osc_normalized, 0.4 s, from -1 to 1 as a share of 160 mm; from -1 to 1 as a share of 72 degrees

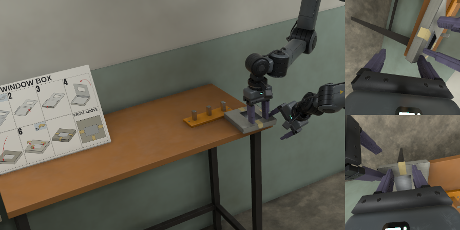R 431 -137 843, 0 0 -100, 100 -8 0, 50. L 364 -106 798, 13 -74 -66, 11 -66 75, 86. Base. Camera 1454 1162 1709, -41 -79 -45, -86 50 -9

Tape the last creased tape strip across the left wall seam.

[-0.001, 0.005, 0.014, -0.020, 0.024, 0.497, -0.06, 0.000, 0.000, 0.000, 0.000, 0.000, 0.000, -0.82, 0.000, 0.000, 0.000]
